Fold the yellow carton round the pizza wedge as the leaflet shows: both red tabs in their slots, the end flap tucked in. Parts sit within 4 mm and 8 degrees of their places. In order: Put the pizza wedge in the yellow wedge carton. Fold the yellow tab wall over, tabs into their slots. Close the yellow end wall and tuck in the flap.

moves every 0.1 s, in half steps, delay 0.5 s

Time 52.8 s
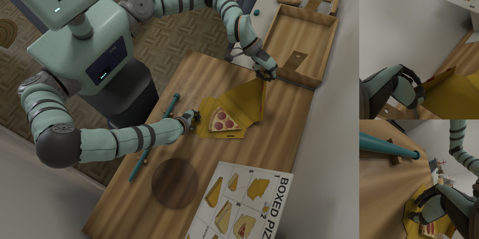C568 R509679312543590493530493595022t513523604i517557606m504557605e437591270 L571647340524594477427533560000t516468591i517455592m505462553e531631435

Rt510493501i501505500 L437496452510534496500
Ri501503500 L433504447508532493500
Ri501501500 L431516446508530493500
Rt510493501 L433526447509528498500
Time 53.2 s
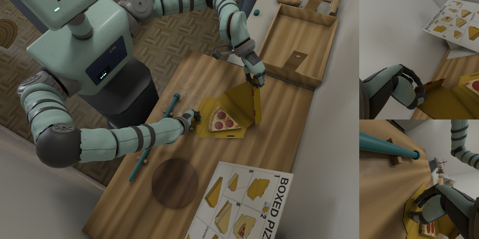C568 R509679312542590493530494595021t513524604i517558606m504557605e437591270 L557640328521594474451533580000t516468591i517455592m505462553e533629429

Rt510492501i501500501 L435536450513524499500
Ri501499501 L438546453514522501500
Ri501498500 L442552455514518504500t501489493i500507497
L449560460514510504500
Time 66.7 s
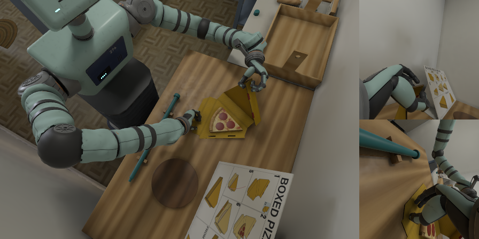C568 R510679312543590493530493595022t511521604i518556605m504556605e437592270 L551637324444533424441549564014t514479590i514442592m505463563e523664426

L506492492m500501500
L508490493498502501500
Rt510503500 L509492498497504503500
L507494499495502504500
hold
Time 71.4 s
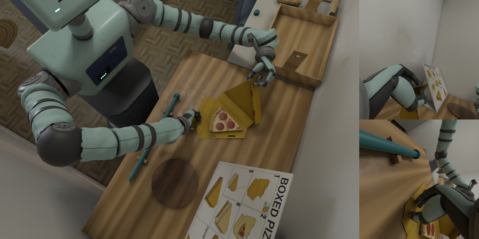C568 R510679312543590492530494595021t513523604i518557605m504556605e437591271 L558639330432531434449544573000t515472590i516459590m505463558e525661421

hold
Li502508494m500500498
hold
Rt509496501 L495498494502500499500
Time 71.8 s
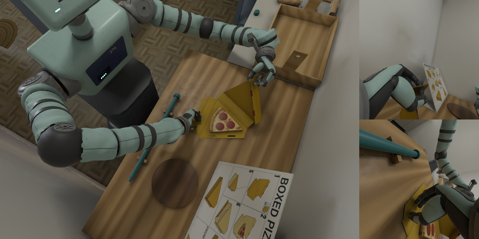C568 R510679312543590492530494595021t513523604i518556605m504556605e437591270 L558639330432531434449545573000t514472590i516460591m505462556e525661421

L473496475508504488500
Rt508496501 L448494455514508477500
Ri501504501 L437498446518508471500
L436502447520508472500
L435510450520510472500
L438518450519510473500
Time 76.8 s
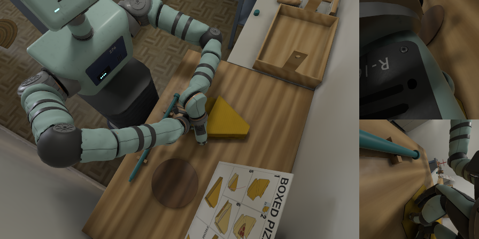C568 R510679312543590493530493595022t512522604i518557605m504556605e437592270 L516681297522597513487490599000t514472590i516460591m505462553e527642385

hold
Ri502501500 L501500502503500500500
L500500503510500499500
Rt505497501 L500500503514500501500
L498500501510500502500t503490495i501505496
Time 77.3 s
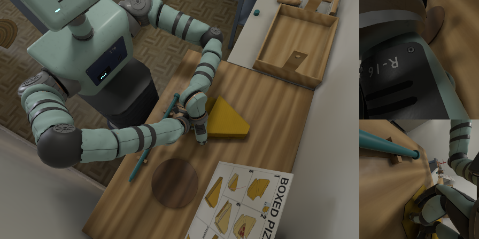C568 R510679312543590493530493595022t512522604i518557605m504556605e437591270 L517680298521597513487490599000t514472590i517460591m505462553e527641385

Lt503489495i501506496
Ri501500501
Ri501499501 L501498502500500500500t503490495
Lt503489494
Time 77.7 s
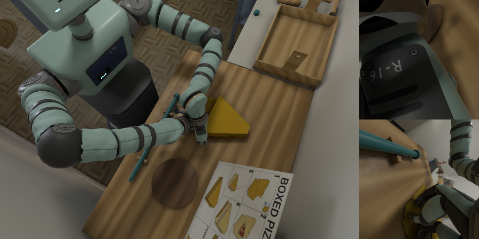C568 R510679312543590493530493595022t512522604i518558605m504556605e437591270 L517680298521596519487484598000t514472590i517460591m505462553e527640383

Lt503489495
hold
Ri501500500 Lt503491496i501505497
Lt503490495
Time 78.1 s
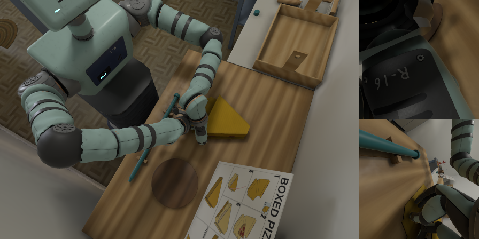C568 R510679312543590493530493595022t512522604i518557605m504556605e437591270 L517680298521596520487482598000t514472590i516460591m505462553e526639382

Li501506496
L498500501t503489495
L498502501i501507496
L497506500
L497508500
Ri501499500 L500506500
L500508500
L500510500
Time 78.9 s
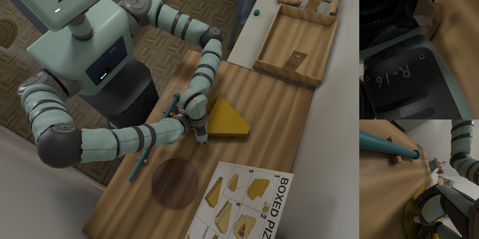C568 R510679312543590493530493595022t512522605i518557605m504556605e437591270 L517680298521596520487482598000t514472590i517460591m506462553e527639382

L498510501
L498512501
L500514500
L501516502
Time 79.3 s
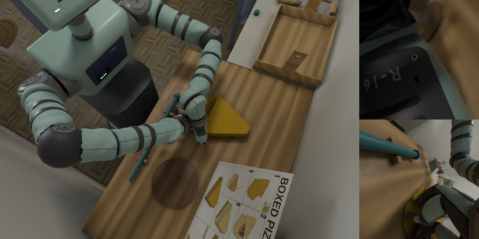C568 R510679312543590493530493595022t512522605i518557605m504556605e437591270 L516681298521596520487482598000t514472590i516460591m506462553e526640382

Ri501499500 L501516502
Lt502490497i502507495
hold
hold
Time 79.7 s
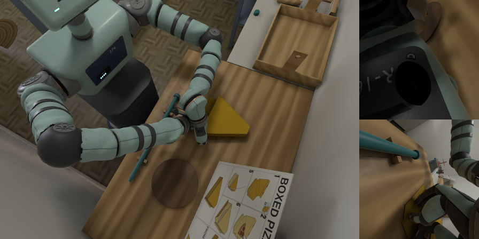C568 R510679312543590493530494595022t512522605i518557605m504556605e437592270 L516681298521596520487482598000t514472589i517460591m505462552e526640382

hold
hold
Ri501498500 L501506502t503488495i502508495
L501504502t503486494i502510494
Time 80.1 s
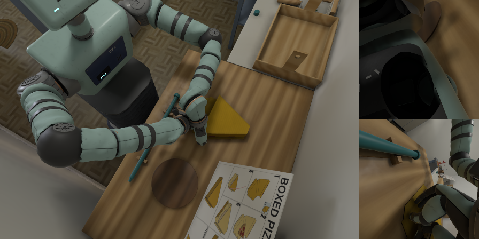C568 R510679312543590493530494595022t512522604i518557605m504556605e437592270 L516682298521596520487482598000t513472589i517460590m506462552e526640382

L501502502496500501500i502510493
L502502499492500499500t504485494
Lt504485493
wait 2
L500500500
L500498500
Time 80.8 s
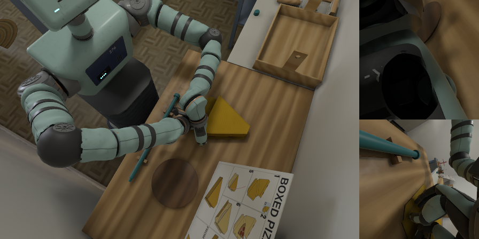C568 R510679312543590493530493595022t512522604i518557605m504556605e437591270 L516682298521596518487484598000t513472590i517461590m506462553e526641383

L502498499
hold
Rt505498501
hold
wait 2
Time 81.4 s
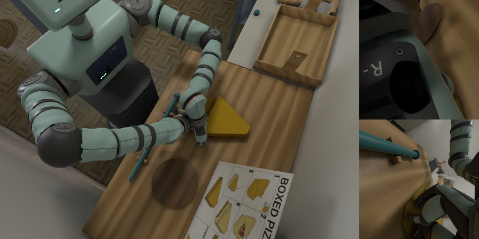C568 R510679312543590493530494595022t512522605i518557605m504556605e437591270 L516682298521596517487486598000t513472590i517461591m505462553e527641383

R500520497500500500500 L500502500
L500504500
R500520497500500497500 L500506500
L500506500
Rt505498500i501497500 L500506500
R500520497499498498500 L500506500
R500520497500498497500 L500508500
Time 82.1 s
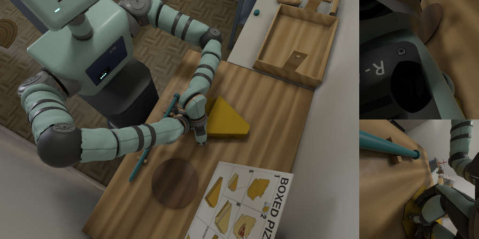C568 R510679312543590492530494595022t512522605i518557605m504556605e437592270 L516682298522596517487486598000t513472590i517461591m505462553e526641383

R499520496500500497500 L500508500
L500508500
hold
hold
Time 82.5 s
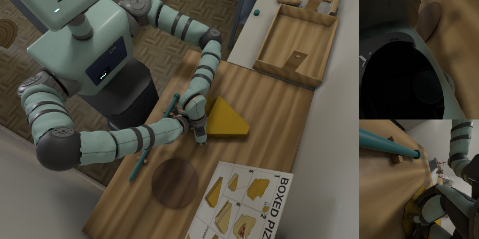C568 R510679312545589492530493595022t512522605i518557605m504556605e436593269 L516683298522596517487486598000t513472590i517461591m506462553e526642383

L500504500t502492497i501505497
Rt505499501 L500502500t500500501i500501500m500500501
Ri501498500 L500498500t500501500i500499500m500500501
L501496502t500502500i500498501m500499500
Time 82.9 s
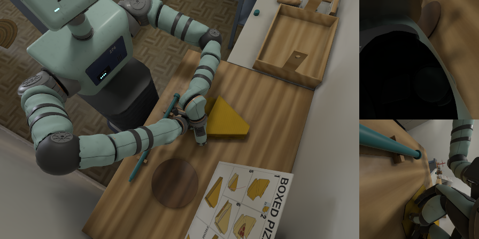C568 R510679312548588493529492595022t512521604i518556605m504556605e435595266 L516683298522596517487486598000t513472590i517461590m506462553e526642383

L503494500t500502499i500498500m500500499
L502492499t500503500i500497501m500500499
Lt500508501i499488501m500500502
Lt500514500i498482500m500503505
Lt499519501i497479500m500503508
Lt500515506i497481500m500501506
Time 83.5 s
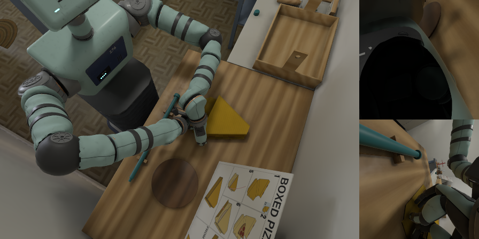C568 R509679312548588493529492595022t512522604i518557606m504556605e435595267 L516682298522596517487486598002t513475590i517459591m506461554e526642383

Ri501497500 Lt500508504m500500504
Lt501501501
Lt500497497
Rt506499501 Lt500496497
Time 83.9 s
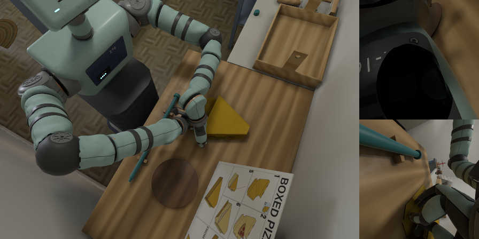C568 R509679312548588493529492595022t512522604i518557605m504556605e435595267 L516682298522596517487486598022t513487591i515443592m506464558e526641383

hold
Lt500498499
hold
Ri501497499
hold
Rt506498500
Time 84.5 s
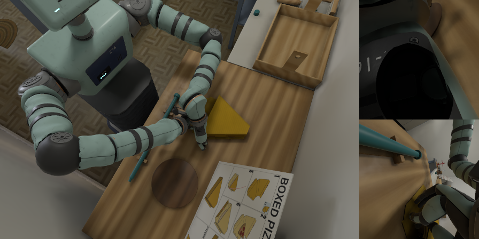C568 R509679312548588492529492595022t512522605i518557606m504556605e435594266 L516682298522596517487486598031t513491592i513430592m506464562e526641383

L501500502
Ri501496499
hold
R500518497i501496500
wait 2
R497500500 L498476501
R491476502 L497448503
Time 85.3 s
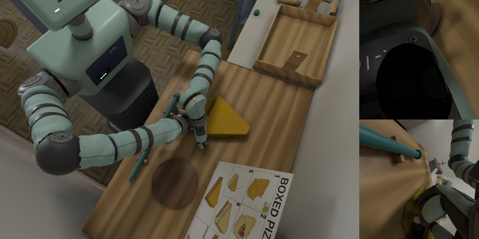C568 R510679312548588492529493595022t512522604i518557605m504556605e435594267 L516682298522596517487486598031t513491592i513430592m506464562e527641384

R484442509500500500500 L494418502
R478420514t498500500i499502500 L493404504t499500500
R481444511t496501500i499503500 L494434505
R492480507t496501500
R500500500500500500500 L500500500
hold
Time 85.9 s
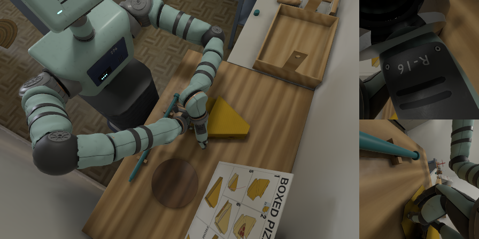C568 R508674313547588493529493595022t517521605i519553605m504556605e433588268 L516672298521596517487486598031t513491592i513430592m506464562e528635383

hold
hold
hold
R500498503 L497498503
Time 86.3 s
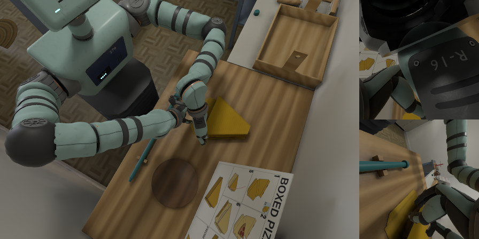C568 R506667314547588492529493595022t514521605i518556605m504556605e430582270 L516664298521596517487486598031t512491592i513430592m506464562e528630383

R501498504 L497498503
L497498503
hold
hold
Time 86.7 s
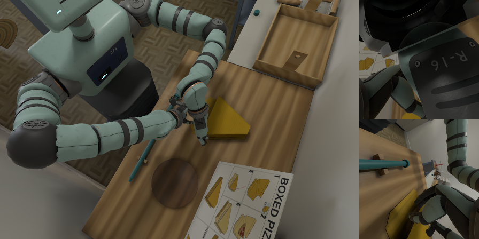C568 R506667314548588492529493595022t513521605i518556605m504556605e430582270 L516664298521596517487486598031t512491592i513430592m506464562e528630383

hold
R498500501 L498500501
R498502501e507506499 L498502501e494498502
Re507504499 Le490492504
Re507502499 Le484488506
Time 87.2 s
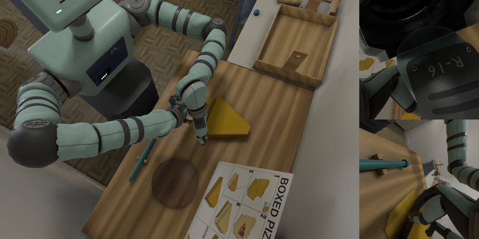C568 R506667314548588492529493595022t513521605i518556605m504556605e430582270 L515664299521596517487486598031t512491592i513430592m506464562e528630383

Re509504498 Le482490507
Re507502499 Le481486509
Re507504502 Le481486506
Re505502503 Le481484506
R499498498e504500505 L498498501e483486504
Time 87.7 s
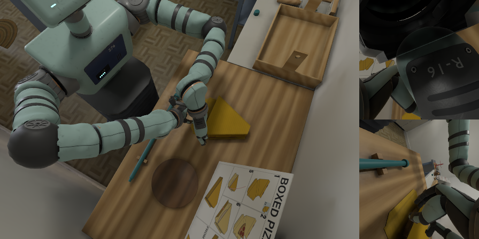C568 R506667314547588492529493595022t513521605i518556605m504556605e431582270 L515664299521596517487486598031t512491592i513430592m506464562e526627384

R498496501e503500503 Le484488503
Re501502502 L498496501
R498496501
hold
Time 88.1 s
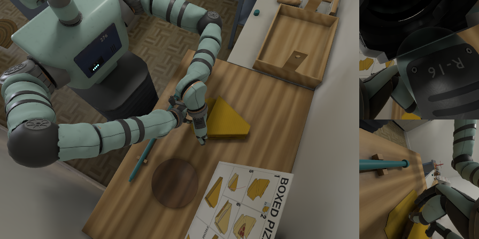C568 R506667314547588492529493595022t513521605i518556605m504556605e431581270 L515664299521596517487486598031t512491592i513430592m506464562e522623385

hold
R498496501
hold
hold
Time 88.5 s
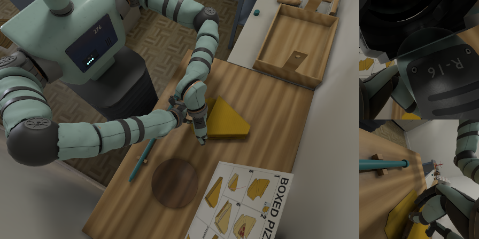C568 R506667314547588492529493595022t513521605i518556605m504556605e431581270 L515664299521596517487486598031t512491592i513430592m506464562e520621386

Rt499500500i500502501
Rt499494501i499509502m500495497
Rt499483502i497520502m500483482
Rt500473500i496526499m501480467
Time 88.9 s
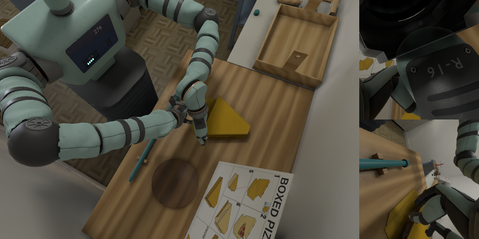C568 R506667314547588492529493595022t513521605i518556605m504556605e431581270 L515664298521596517487486598031t512491592i513430592m506464562e520621386

Rt500474497i496523496m502487464
Rm502496477
Ri499507498m500499490
Rm500500496
Rm500500497
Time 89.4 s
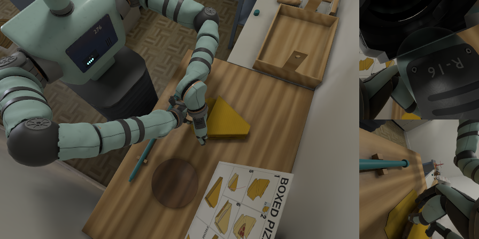C568 R506667314547588492529493595033t512511607i516570608m503545595e431581270 L515664298521596517487486598031t512491592i513430592m506464562e520621386

hold
hold
hold
R491492508t501507501i500497501 L526498509495514497500t501503502i500497504
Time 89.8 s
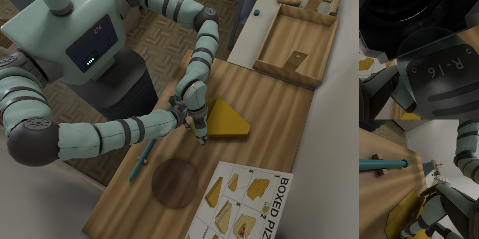C568 R506667314547588492529493595059t512491603i513589604m505536565e431581270 L515664298521596517487486598031t512491592i513430592m506464562e520621386

R484488512t501510498i500492501 L553498515492528494500t501508508i500491510
R482486516t500514493i499489497 L561498518491532492500t500511512i500486513
R483484517t500514487i500488492 L563496517491532492500t499516509i500487508
R483484514t500511489i500488487 L561496516489532491500t502513504
R482486513t501510493i501490490 L561498516489532491500t501507500i501496499
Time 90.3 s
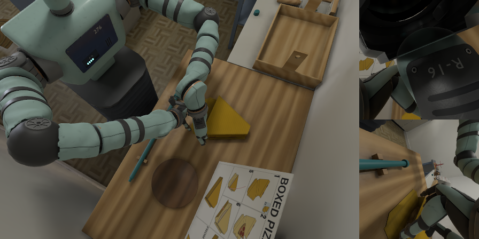C568 R506666315547588492529493595059t512491603i513589604m505536563e431581270 L518664299523596515491487599032t512491592i513430593m506464562e521622388

R481488514t500503497i500491494 L561498516492534491500t500503499i500497499
R482486516i500497498 L561498516492534491500t499501500
R483486514i500497499 L561498516489532491500i500499500
R483486514t500503500 L557498514489530491500
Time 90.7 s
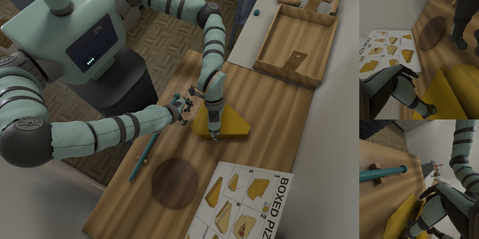C568 R502664318548588492529493595033t513509593i513572598m506536563e429579269 L532664302530595501515494599056t513507604i512414605m506464562e524624397

R489490509t501503500 L532498509495520494500
L508496503
hold
hold
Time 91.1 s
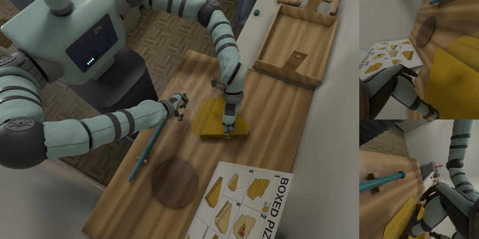C568 R499661321547588492529493595026t513512591i513565592m506536563e427577269 L546664305535593486539499592061t513511603i513410604m506464562e525626402

hold
hold
hold
R499498498 L497496500
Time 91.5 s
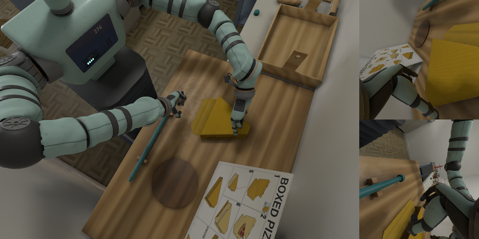C568 R498661322547588492529493595023t514515591i513564591m506536563e427576269 L551664306535592481547500588061t513510603i513411604m506464562e524627402

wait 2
L498496501
hold
R497496503
R495496507505502503500
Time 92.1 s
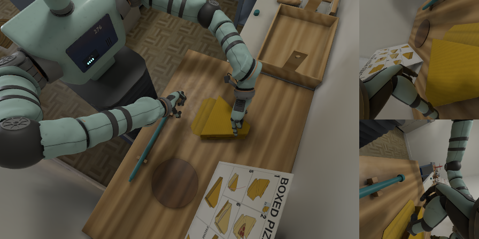C568 R498661322547588492529493595023t514515591i513564591m505536563e427576269 L551664305536592481547500588061t513510603i513411604m506464562e524627402

R493498514512508508500
R491498524517512514500
R489496533526516520500
R487494543535520525500
R484492551542524533500
R485486558550530539500e517514507
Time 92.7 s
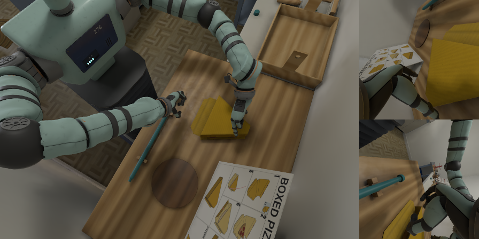C568 R497661322546588493530491595023t514515591i513564591m505536563e427576269 L551664306536592481547500588061t513510603i513411604m506464562e524627402

R487478564557534544500e518518508
R488472571562536550500e519518510
R493464575567540556500e520518511
R501456574572544562500e522520513
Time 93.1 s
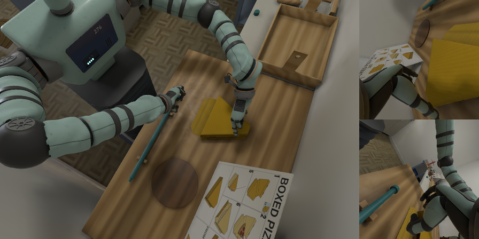C568 R495660331530595509546477586023t514515591i513564591m506536563e429579269 L551664306536592481547500588061t513510603i513411604m506464562e524627402

R507450568579546566500e522522513
R516444563583548571500e520526511
R525444553584550575500e520530511
R534446542585552580500e519534510
